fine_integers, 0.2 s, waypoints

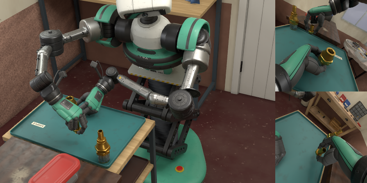R 617 -49 73, 1 -1 -100, -5 100 -1, 20, tips 15 29 124, 24 66 125, 6 63 124, -10 42 56, -22 42 51. L 488 -162 34, 47 -73 -50, -84 -54 1, 33, tips 15 -24 124, 24 -72 125, 6 -72 125, -10 -43 56, -22 -42 51. Base. Camera 1493 730 1019, -71 -41 -57, -47 88 -6
61723,-4927,7315,-841,31340,-126,2032,1512,2875,12386,2423,6556,12526,601,6257,12434,-1026,4208,5621,-2197,4193,5110,48821,-16242,3361,20820,-11307,11949,3271,1519,-2408,12413,2358,-7182,12470,562,-7175,12489,-1023,-4334,5585,-2195,-4194,5088,0,0,0

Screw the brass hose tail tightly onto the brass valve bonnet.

57620,-8643,9769,-21,31443,-104,522,1752,4468,11887,2266,5587,12240,576,5766,12225,-1069,4219,5623,-2126,4110,5170,48758,-16265,3339,20822,-11323,11978,1802,1458,-4207,11917,2271,-6184,12268,526,-6278,12263,-1074,-4367,5519,-2153,-4188,5092,-3,12,2
